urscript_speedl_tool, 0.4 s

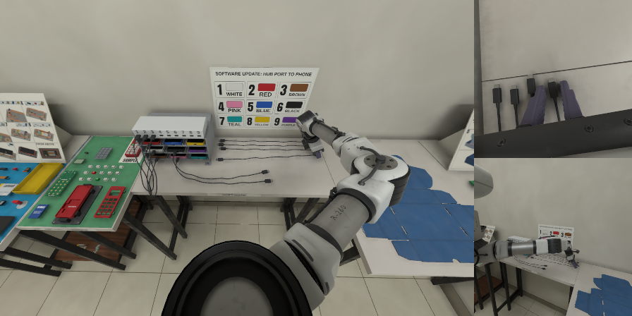R 382 603 560, 50 87 4, 7 1 -100, 24. Base. Head 0 49. Camera 619, 0 75 66, 100 0 0

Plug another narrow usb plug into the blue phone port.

speedl(in_tool([-0.001, -0.001, 0.000, 0.00, 0.00, 0.00]), a=5)
rq_move(255)
set_base([0.000, 0.000, 0.000])
set_head([0.00, 0.00])
